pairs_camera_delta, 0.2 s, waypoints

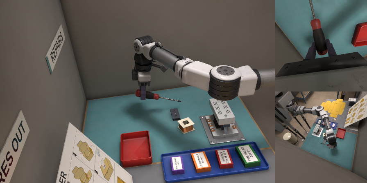R 21 12 1266, -2 85 53, 9 53 -84, 33. Base. Camera 785, -13 -84 -53

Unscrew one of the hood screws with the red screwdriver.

position x=-23 y=-8 z=-40 rotation rx=-0.8 ry=-6.3 rz=+11.9 grip=-6 | base forward=+0 left=+0 turn_left=+0.0
